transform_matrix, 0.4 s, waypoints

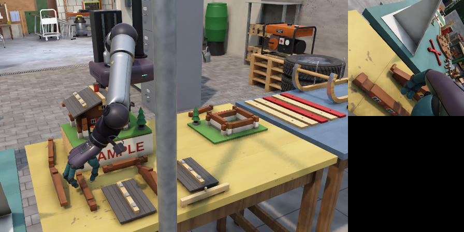R 627 -335 51, -22 1 -98, 0 -100 -1, 37, tips 14 21 124, 23 73 125, 6 73 125, -10 40 66, -21 39 60. Base. Camera 1502 -489 616, -81 44 -38, 48 88 0
matrix: 0.975 -0.002 -0.221 0.627 -0.001 -1.000 0.006 -0.335 -0.221 -0.005 -0.975 0.051; gripper: 0.037; thumb: 0.014 0.021 0.124; index: 0.023 0.073 0.125; middle: 0.006 0.073 0.125; ring: -0.010 0.040 0.066; little: -0.021 0.039 0.060
base: 0.000 0.000 0.000

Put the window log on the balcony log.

matrix: 0.976 -0.007 -0.217 0.628 -0.005 -1.000 0.008 -0.336 -0.217 -0.007 -0.976 0.043; thumb: 0.015 0.020 0.124; ring: -0.010 0.040 0.065
